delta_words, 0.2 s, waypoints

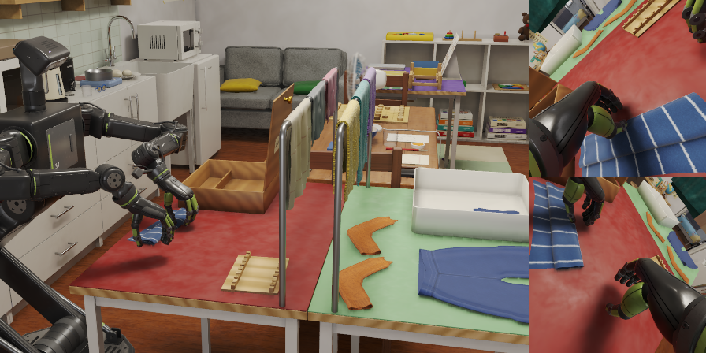R -307 693 1633, 0 100 0, 89 0 46, 50, tips 15 14 125, 21 79 126, 4 80 125, -12 80 122, -27 82 109. L -258 721 1843, 2 100 -3, -97 3 25, 22, tips 15 -28 124, 21 -66 125, 4 -65 125, -12 -66 122, -28 -68 109. Base. Camera 1527, 0 30 95, 100 1 0

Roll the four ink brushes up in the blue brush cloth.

R right 0t500500500i500500500m500500500r500500500l500501500 L left 8 away 2 open 3t500502501i500501500m500500500r500500500l500499500 B500500500
